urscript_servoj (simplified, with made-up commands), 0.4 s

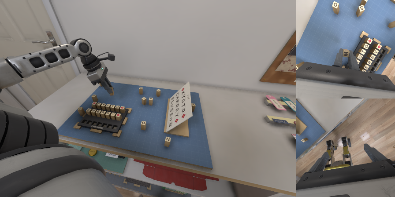R joints 125 52 -90 127 -56 99 -102, 290 -170 264, 0 0 -100, 0 -100 0, 110. L joints 118 99 -115 100 100 -80 -47, 364 479 100, 23 -24 -95, -75 -66 -1, 17. Torso joints 349. Base. Head 37 40. Camera 108 51 431, 61 46 -65, 60 -80 0
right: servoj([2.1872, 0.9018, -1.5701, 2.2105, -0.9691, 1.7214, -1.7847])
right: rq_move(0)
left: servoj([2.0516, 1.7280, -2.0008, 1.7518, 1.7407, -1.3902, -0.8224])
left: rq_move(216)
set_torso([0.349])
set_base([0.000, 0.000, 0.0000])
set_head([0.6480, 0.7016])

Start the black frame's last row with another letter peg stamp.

right: servoj([2.1866, 0.9024, -1.5704, 2.2121, -0.9705, 1.7203, -1.7843])
left: servoj([2.0723, 1.9056, -1.9767, 2.1535, 1.7138, -1.4849, -0.8026])
left: rq_move(255)
set_base([0.000, 0.000, -0.0002])
